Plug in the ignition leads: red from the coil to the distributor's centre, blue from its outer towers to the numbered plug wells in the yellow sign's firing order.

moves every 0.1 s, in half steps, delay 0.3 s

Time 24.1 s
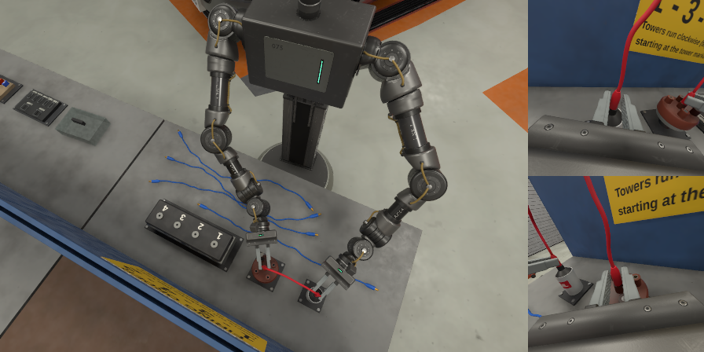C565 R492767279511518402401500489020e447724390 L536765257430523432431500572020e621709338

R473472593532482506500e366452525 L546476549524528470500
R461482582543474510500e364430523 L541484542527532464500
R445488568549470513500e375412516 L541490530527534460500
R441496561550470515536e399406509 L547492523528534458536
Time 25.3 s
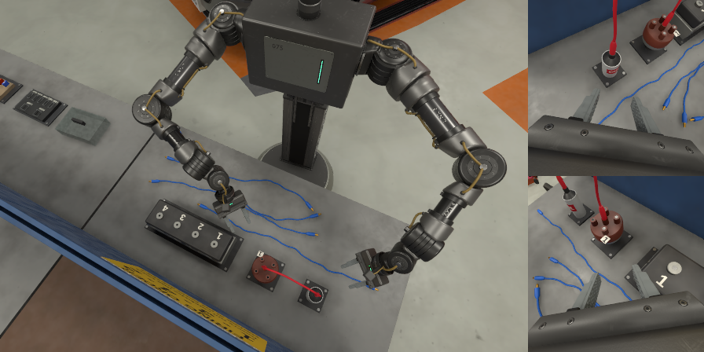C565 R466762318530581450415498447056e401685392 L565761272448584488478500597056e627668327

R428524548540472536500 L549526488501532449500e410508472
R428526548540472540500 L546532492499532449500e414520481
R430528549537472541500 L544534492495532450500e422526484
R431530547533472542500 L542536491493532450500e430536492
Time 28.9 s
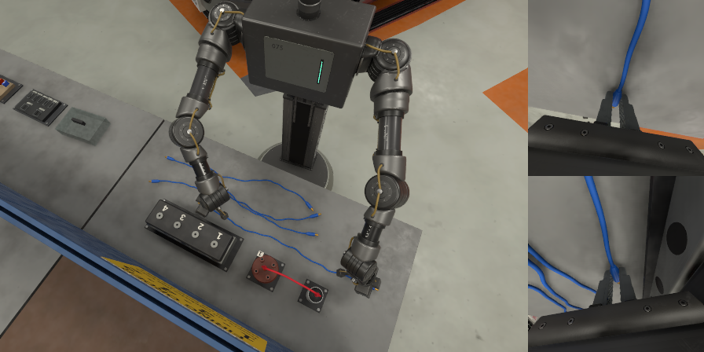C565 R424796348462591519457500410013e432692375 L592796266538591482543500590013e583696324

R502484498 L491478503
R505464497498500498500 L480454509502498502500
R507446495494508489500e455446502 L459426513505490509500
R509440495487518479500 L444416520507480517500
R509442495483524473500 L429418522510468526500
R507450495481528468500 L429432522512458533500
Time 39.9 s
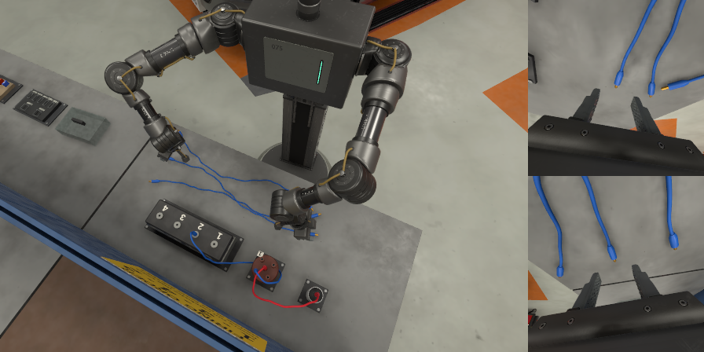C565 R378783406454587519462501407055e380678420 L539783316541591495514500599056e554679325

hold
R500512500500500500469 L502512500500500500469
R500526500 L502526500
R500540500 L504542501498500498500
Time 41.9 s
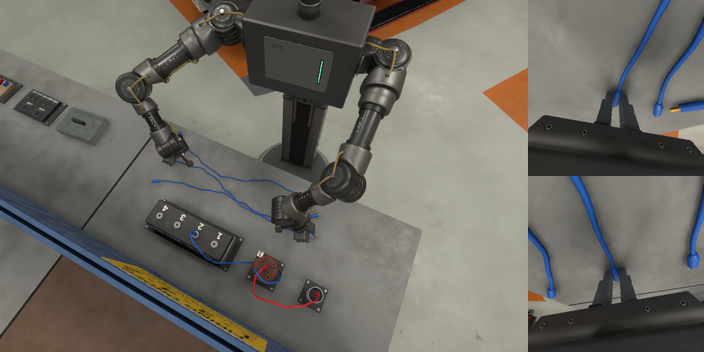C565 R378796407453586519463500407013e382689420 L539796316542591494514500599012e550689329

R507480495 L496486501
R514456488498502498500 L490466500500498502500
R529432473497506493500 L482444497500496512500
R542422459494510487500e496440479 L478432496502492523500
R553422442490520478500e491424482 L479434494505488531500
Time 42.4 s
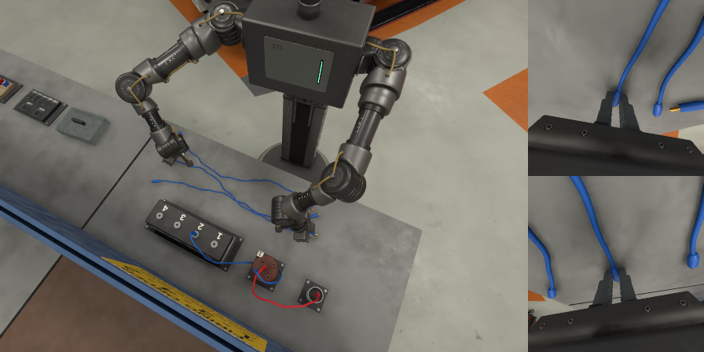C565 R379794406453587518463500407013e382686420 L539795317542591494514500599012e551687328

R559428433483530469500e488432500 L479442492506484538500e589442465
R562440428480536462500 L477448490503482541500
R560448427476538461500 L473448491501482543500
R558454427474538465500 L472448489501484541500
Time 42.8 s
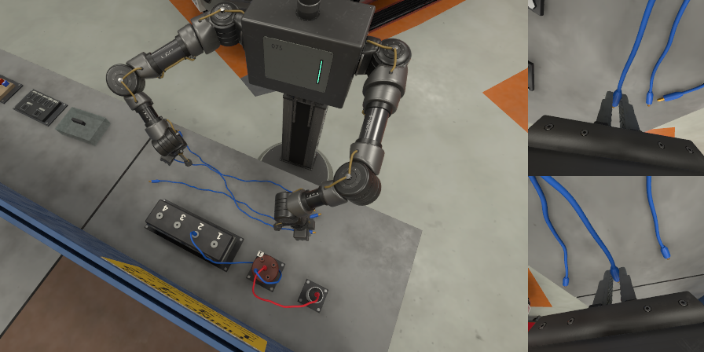C565 R387779397465592517454499411013e380674418 L534782316527596498508500600012e564675321

R559456421471538467500 L472448487499484542500
R559462419469536470500 L474452485499482542500
R559466417466538472500 L473452481497482542500
R561470417464538473500 L471452479495484540500
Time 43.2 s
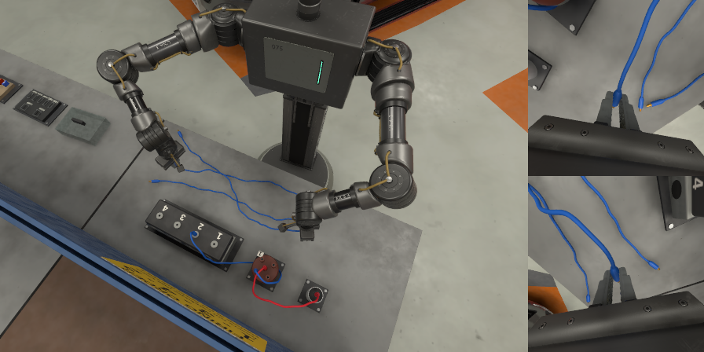C565 R399768382493600506432500427013e377669422 L529772314499600500496500600012e584669318

R560472415464536475500 L469454480493484539500
R560478415461536477500 L465458480493482539500e565510512
R560482415459538481500 L464460475491482541500e561512513
R560488415458538484500 L460466473491484541500
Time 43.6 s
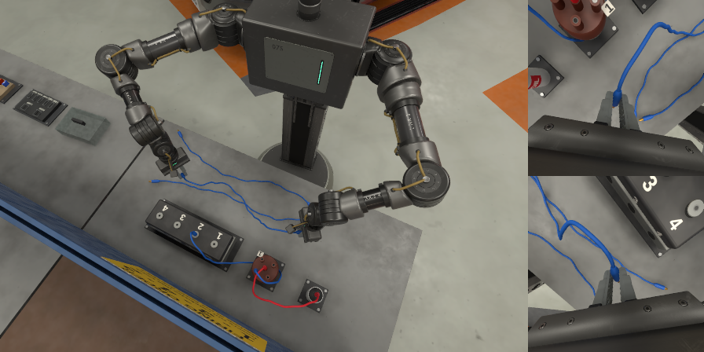C565 R412761365510598483415500447013e376670426 L523762310471596495484500599012e601669319

R560490413458538486500 L457472470489484541500
R562496412457538488500 L453482467487484540500
R561500409457538492500 L451492467485482540500
R559504409454538496500e540576460 L451502467485482540500
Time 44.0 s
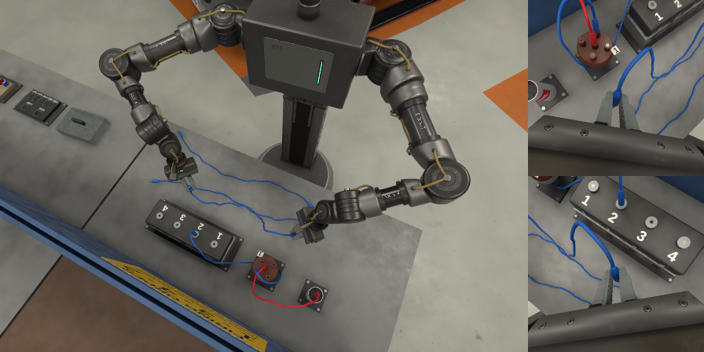C565 R423758348514587454404500471013e377678425 L515754305447583485472500596012e611673321

R555506406456536498500 L449508467485482538500
R550512403464532500500 L445512464483484538500
R545518396471526501500 L442516463482484533500
R532522398481516503500e571546431 L440520463486488524500
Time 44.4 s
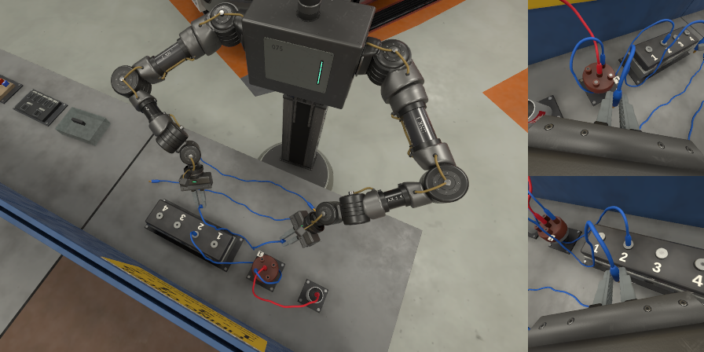C565 R435758329503569428400500496013e385692417 L506753298430565470461500592012e613686325

R522522408e562524438 L441520465
R510518431e543508455 L450518475497498504500
R502514456 L466512486
R500508480 L483506495
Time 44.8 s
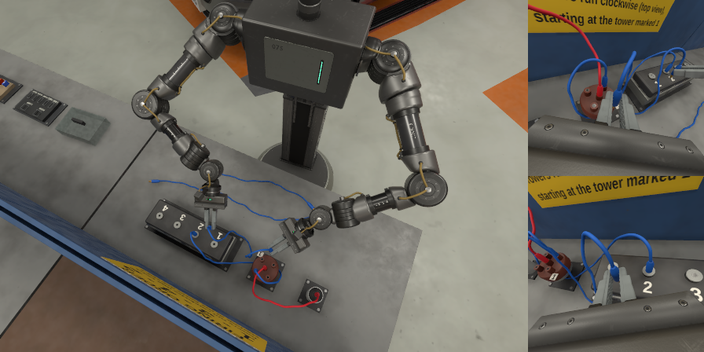C565 R443761309491556417401501512013e398702404 L494756291422546458452500588012e605698327

hold
hold
hold
hold
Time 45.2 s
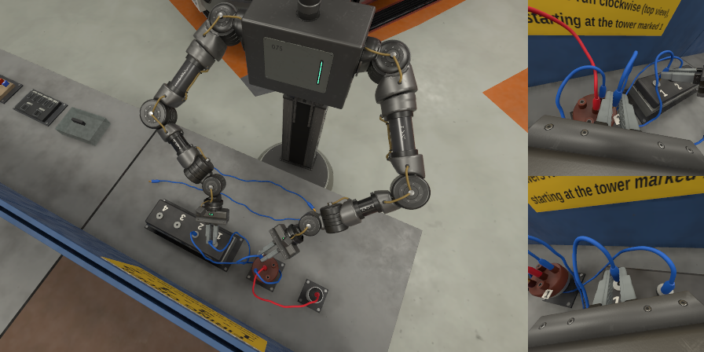C565 R443763301491555417401500511013e402703401 L488758288422546457452500588012e600700327

R500504500496500499500 L500510500499502504500
R500506502490500500500 L502520500497502506500
R499508504489500502500 L504526503497500506500
R499508504 L502524502497498504500e494520509
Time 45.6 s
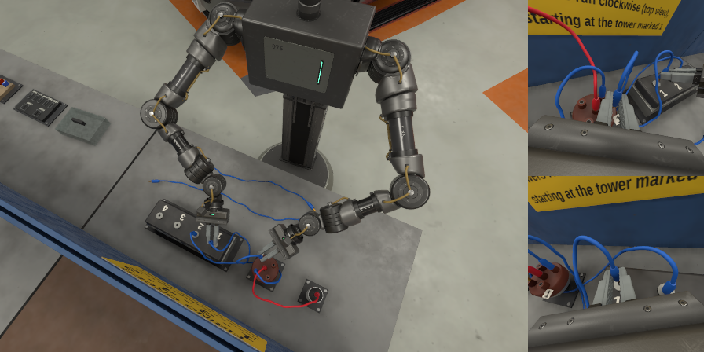C565 R444763301490555417401500511013e402703401 L488758288422546457452500588012e600701327

R500510502496500501500 L500522502e493512505
R500512500498500500500 L500518500500500502500e493508503
R500514500 L500514500
R500512500 L500510500
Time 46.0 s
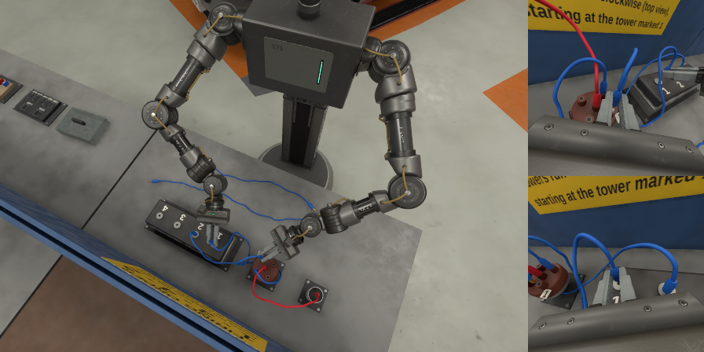C565 R443765301490551414401500511013e402705401 L489763288421542456452500588012e599705329

L500508500
hold
hold
hold
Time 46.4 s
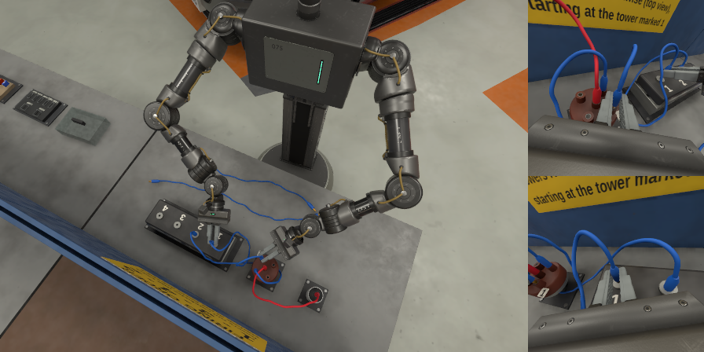C565 R444767301490550414401500512013e403706402 L489765288420541456452500588012e598706329

R498514498 L500514500500500498500
R498524498504500501500 L500524500501500496500
R498532498506500499500 L500530500503500494500
R498534498508500499500 L498532500
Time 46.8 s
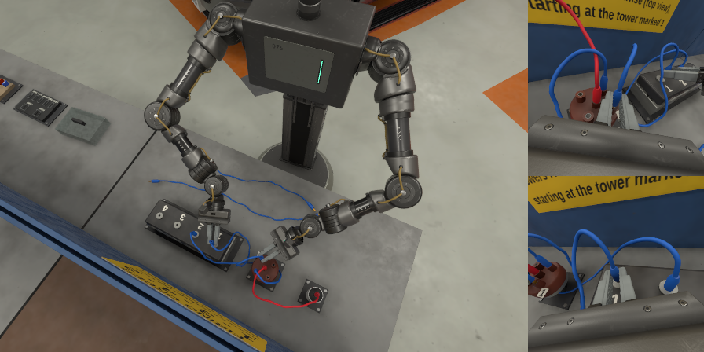C565 R444767301490550414401500512013e403706402 L489766288420541456452500588012e598706329

R498538498 L498536500505502493500
R498542498510498500500 L498542500506502491500
R499546496 L498542500
R499542496510498500500 L498540500506500491500
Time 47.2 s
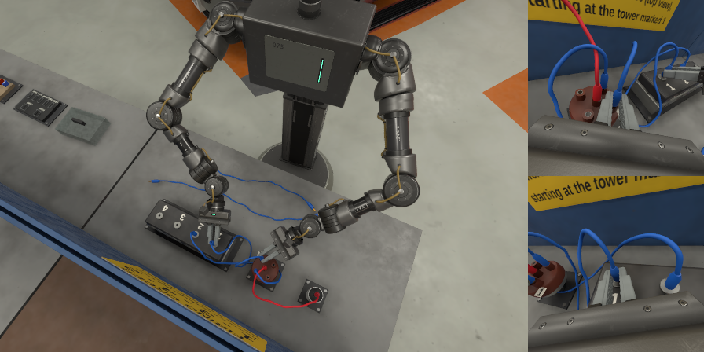C565 R444769301490550414401500512013e405708401 L489768288421542456452500587012e597707330

L498542500
L498542500508502491500
hold
hold
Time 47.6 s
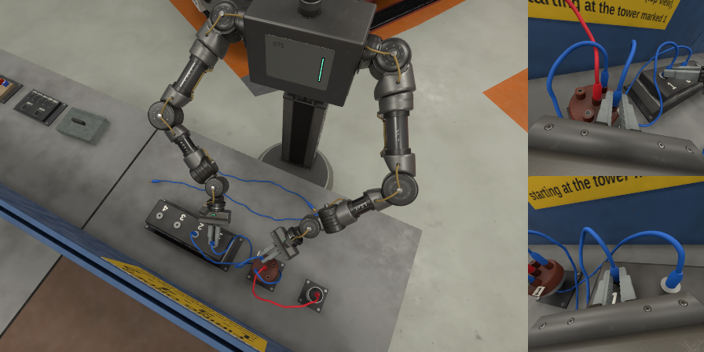C565 R444770301490550414401500512013e405708401 L489768288421542455451501587012e596708330

R499546496e507502493 L498544500
R499548496513498498500e509502494 L498546500508502489500
hold
hold
R498538498510498500500 L498538500506502491500
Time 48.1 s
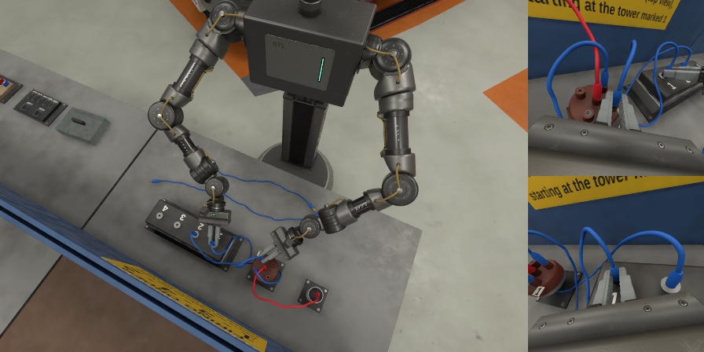C565 R444770301490550414401500512013e405708401 L489768288421542456451500587012e596708330

R498528498508498499500 L498528500505502493500
R498518498506498499500 L500518500503502494500
R498510498504498501500 L500508500503502496500
R498504498 L500502500502500498500
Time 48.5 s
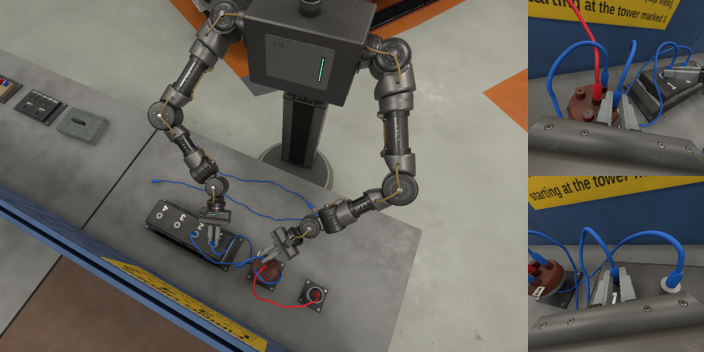C565 R444770301490550414401500512013e405707401 L489768288421542456452500587012e597708330

R498498498502500500500 L500496500500500500500
R498498500500500500500
hold
hold
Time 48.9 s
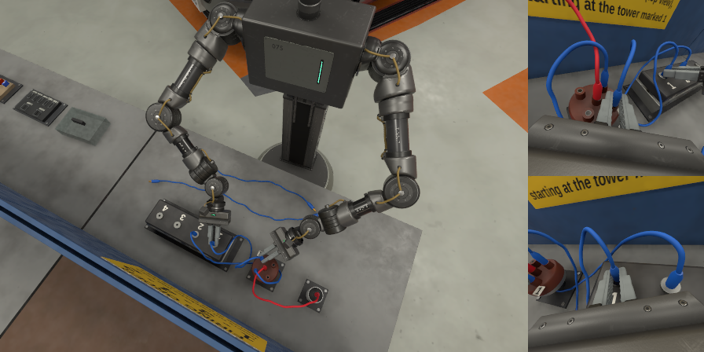C565 R444770301490551414401500511013e404707402 L489768288421542456452500588012e598708330

L500498502
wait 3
R498498500500500502510 L500498502500500500510
R498498500500500502507 L500498502500500500508
hold
L502500502
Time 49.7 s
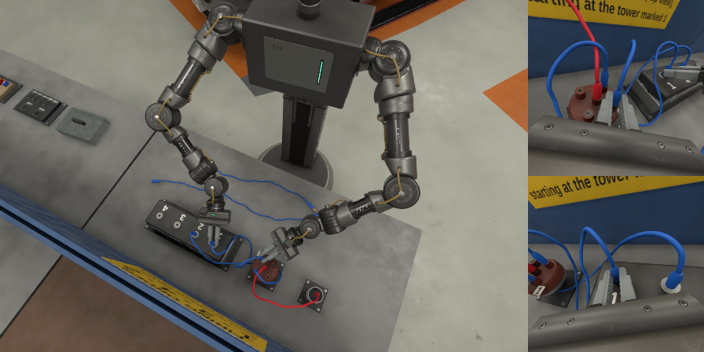C565 R444770301491551414401500511013e404707402 L489768288421543456452500588012e598708330

R502500502
R505496517 L513500506
R507490540 L526496513
R509480573502496500500 L544488524503502496500
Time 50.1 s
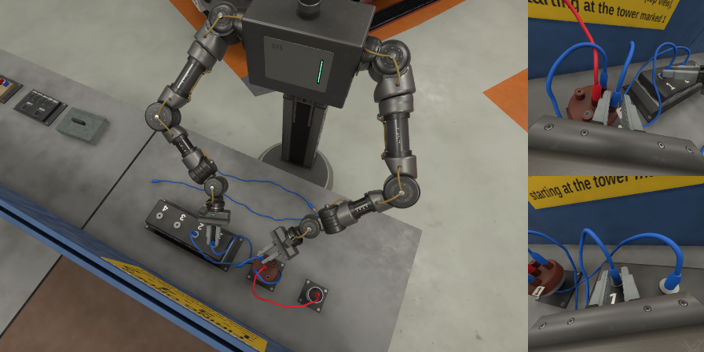C565 R443769301490551414401500511020e404707402 L489768288421542456452500588020e598707330

R507470597508492499500e443474549 L559480535506502491500
R490470600518478499500e427446556 L563476535510504479500
R468476588531466499500e421420557 L557480534515506470500
R446488574538458503500e428408550 L549484533519506463500
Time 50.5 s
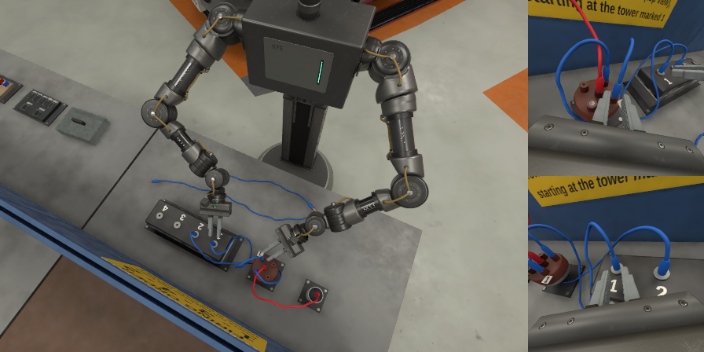C565 R445766314492553415400499509020e397705408 L497766292422545458452500588020e607704330

R433498567544454506536e445408537 L545490534521506461535
R428502560543454508500e461416524 L544492536521506461500
R425500558543456512500e474422512 L546494539519506459500
R427502556542456516500 L545498543519506459500
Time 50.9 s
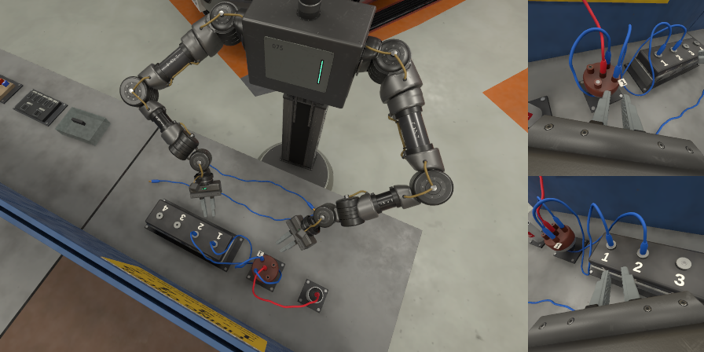C565 R437762330512570430402499482020e383689418 L507762299433566467456500590020e613691326

R424502553540456517500 L543500542519506459500
R424506552539456519500 L541506542519504459500e449448479
R422510551537454523500 L541508544518504458500
R424512550534454526500 L541510544518506458500
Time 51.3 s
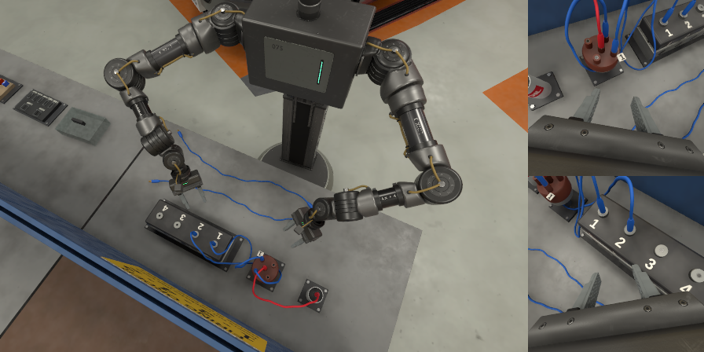C565 R422763341522588457412499453056e379675420 L516761307452585479459500591055e608679322

R422512551531456530500 L541514544518506458500
R424514550529456532500e520468455 L539518541518506458500
R422516549527456533500 L539522541516506458500
R423518547524456537500 L537524541516504458500
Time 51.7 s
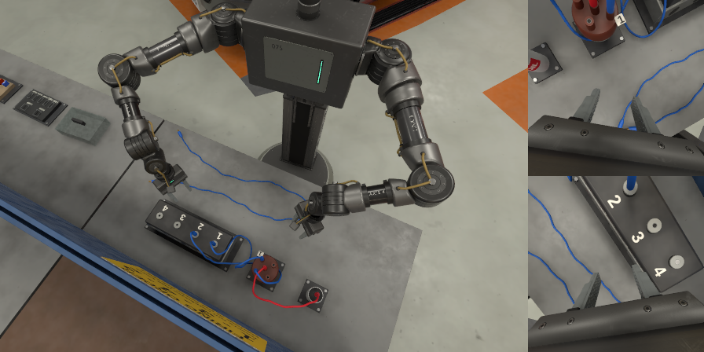C565 R407765351515598485431499427056e381668414 L525763316477597491463500593055e597672319

R423522547522454538500 L535526541516504458500e413492501
R423524547517454540500e509510485 L533530540516506458500e402484505
R423526545515456541500e502520498 L534530537516506458500e397484510
R425528548511456541500e494534513 L534532537514506458500e402504517
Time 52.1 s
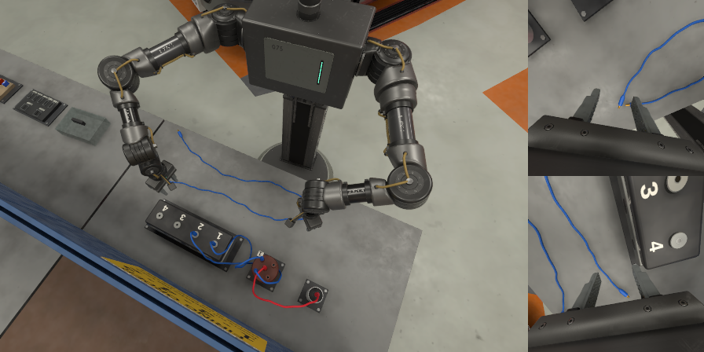C565 R392769361493600503457499410056e385664408 L532768324505600502466500594055e582671318

R425530546509456540500e490534521 L533534534513506460500e405518522
R429534544504462535500e484538534 L531540534511504463500e412528527
R432540543501468531500e482540542 L529544530510504469500e426538528
R447540533500480520500e485534536 L520538522505502481500e456538521
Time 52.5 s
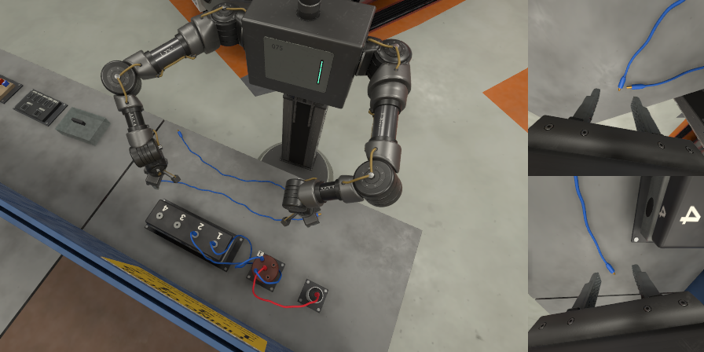C565 R376775370465593504487500401056e384670410 L539775331533594511470500595055e563671321

R466534522500490510500e492532525 L512532514504502491500e477530514
R486520508e498520512 L505520505
Re499512508 L504510501
hold
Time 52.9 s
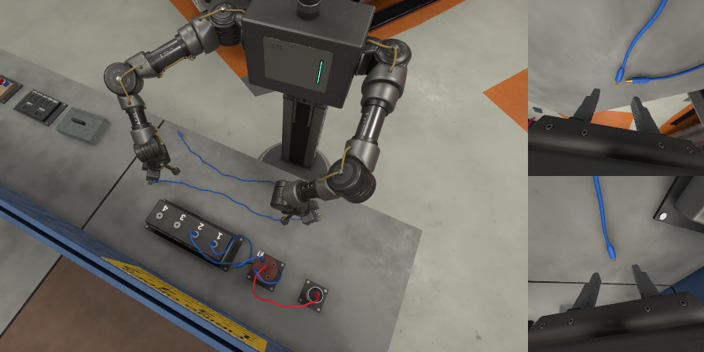C565 R365782377451587498503500400056e381677416 L543782336548587514472500596055e552678325

hold
R500500502
R500506502500500500469 L500504500500500500467
R500518500 L502520500498500500500
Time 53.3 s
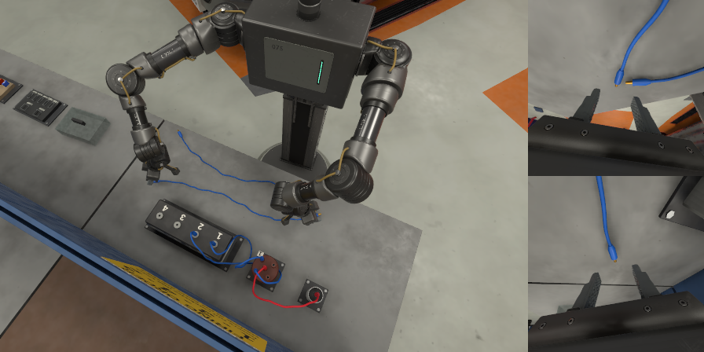C565 R365783377450587498504500400056e381678418 L544784336548587514472500596055e552679326

R500532498500502502500 L502536502
R500544500 L502542500
R500548500 L500540500
R500542500 L500530500500502500500
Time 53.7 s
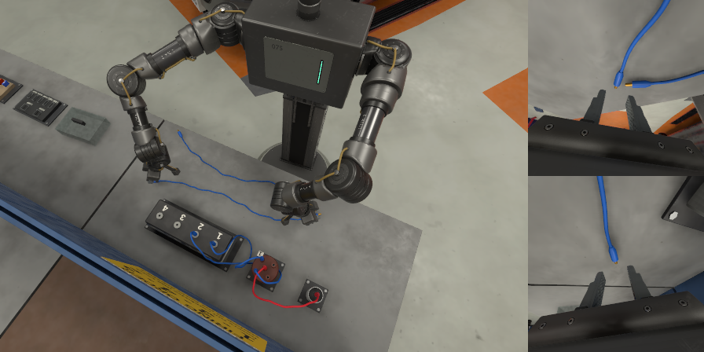C565 R365787378450587498503500400026e382681417 L544787336548587514472500596023e551681327

R500532500 L500518500500502500497
R500518502 L501506496
R502510500 L503502494
L503500492
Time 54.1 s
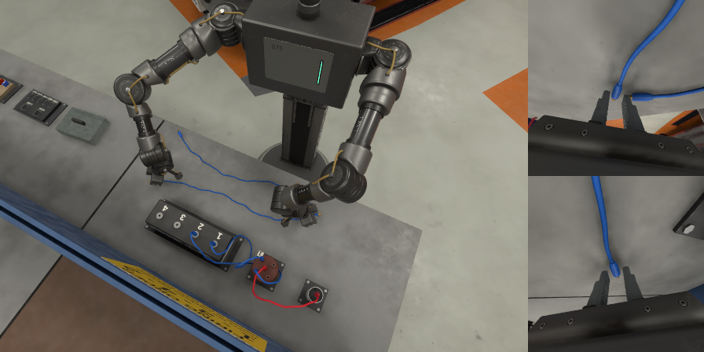C565 R365795378450586499503500400025e384687415 L544794336548587513473500596022e550687329

L504500491
L502500490
L501502492
L500506498
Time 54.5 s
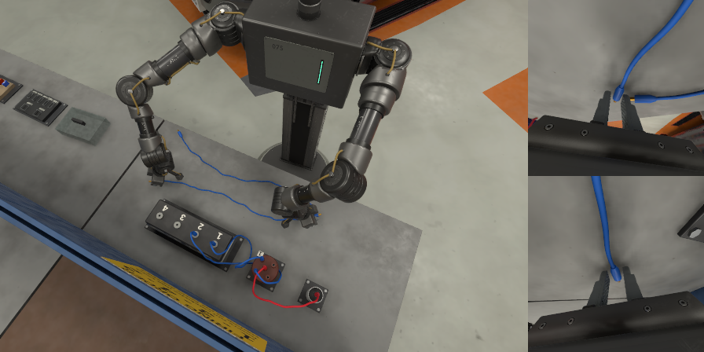C565 R365796378449586499503500400025e384687415 L545794335548587513473500596019e550687329

L500512502
L500512502
L500510502
hold
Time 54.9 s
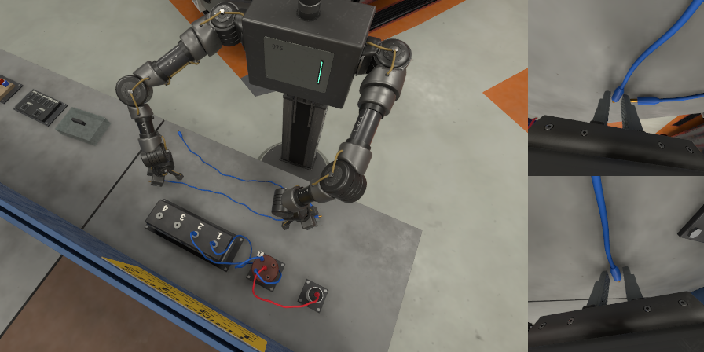C565 R365796378449586499503500400025e384687415 L545795334548587513473500596019e550688329

hold
R500504500500502500475 L500502500500500500480
hold
hold
